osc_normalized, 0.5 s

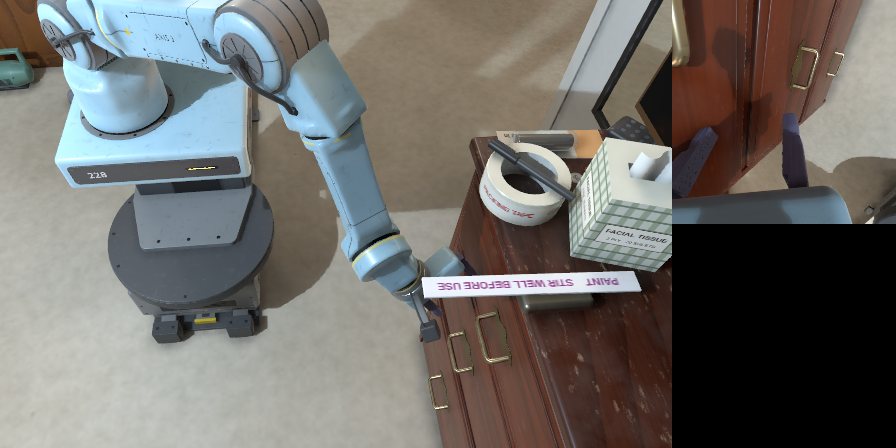R 442 518 11, 14 57 -81, 39 -78 -49, 71. Camera 800 316 790, -57 5 -82, 9 100 0

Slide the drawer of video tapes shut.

[0.000, 0.088, 0.000, 0.008, -0.001, 0.013, -1.00]
